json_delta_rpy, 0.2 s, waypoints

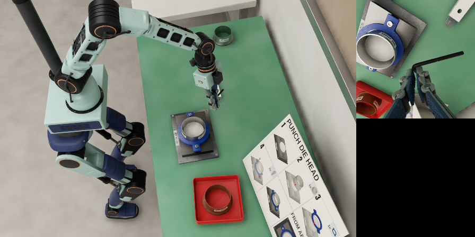R 530 -69 142, 12 -23 -96, 63 77 -11, 5. Base. Camera 446 -937 1446, -4 53 -85, 100 -6 -8

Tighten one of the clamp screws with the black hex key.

{"arm": {"position": {"x": -23.9, "y": 12.1, "z": -1.4}, "rotation": {"roll": -2.0, "pitch": 15.8, "yaw": 22.7}, "grip": 0.00}, "base": {"forward": -0.1, "left": -0.1, "turn_left": 0.0}}
